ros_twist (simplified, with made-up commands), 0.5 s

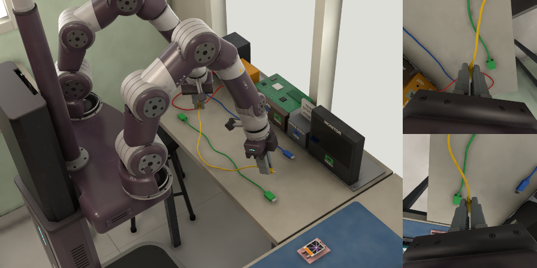R 385 -270 874, 10 -16 -98, 87 49 0, 11. L 402 77 874, 11 14 -98, -81 58 0, 11. Base. Camera -346 -1136 2051, 39 63 -68, 81 -58 -7

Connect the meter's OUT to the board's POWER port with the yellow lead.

right_twist: {linear: {x: 0.089, y: 0.161, z: 0.001}, angular: {x: 0.00, y: 0.00, z: 0.73}}
right_gripper: {position: 0.000}
left_twist: {linear: {x: 0.082, y: 0.059, z: 0.002}, angular: {x: 0.00, y: 0.01, z: -0.69}}
left_gripper: {position: 0.000}
cmd_vel: {linear: {x: 0.000, y: 0.000}, angular: {z: 0.000}}
